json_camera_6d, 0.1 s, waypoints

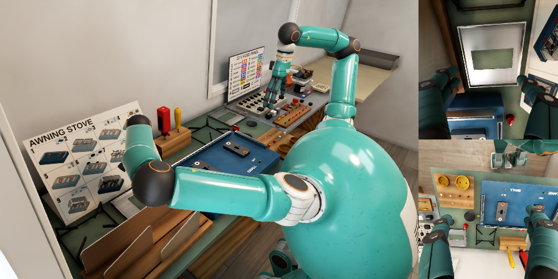R 256 -161 1046, -5 83 55, -56 43 -71, 126, tips 0 -75 146, 12 74 147, -12 74 147. L -220 155 940, -5 83 55, -67 -44 60, 104, tips 0 61 146, 12 -60 147, -12 -59 147. Base. Camera 752, 5 -83 -55
{"right": {"position": [0.256, -0.161, 1.046], "rotation": [0.829, 0.344, -0.441, -0.557, 0.435, -0.708], "gripper": 0.126, "thumb": [0.000, -0.075, 0.146], "index": [0.012, 0.074, 0.147], "middle": [-0.012, 0.074, 0.147]}, "left": {"position": [-0.220, 0.155, 0.940], "rotation": [-0.743, 0.341, -0.576, -0.668, -0.437, 0.602], "gripper": 0.104, "thumb": [0.000, 0.061, 0.146], "index": [0.012, -0.060, 0.147], "middle": [-0.012, -0.059, 0.147]}, "base": [0.000, 0.000, 0.000]}

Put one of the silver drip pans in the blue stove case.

{"right": {"position": [0.256, -0.161, 1.046], "rotation": [0.829, 0.344, -0.441, -0.557, 0.435, -0.708], "gripper": 0.126, "thumb": [0.000, -0.075, 0.146], "index": [0.012, 0.074, 0.147], "middle": [-0.012, 0.074, 0.147]}, "left": {"position": [-0.237, 0.172, 0.941], "rotation": [-0.669, 0.380, -0.639, -0.741, -0.405, 0.535], "gripper": 0.103, "thumb": [0.000, 0.061, 0.146], "index": [0.012, -0.060, 0.147], "middle": [-0.012, -0.060, 0.147]}, "base": [-0.001, 0.000, 0.000]}
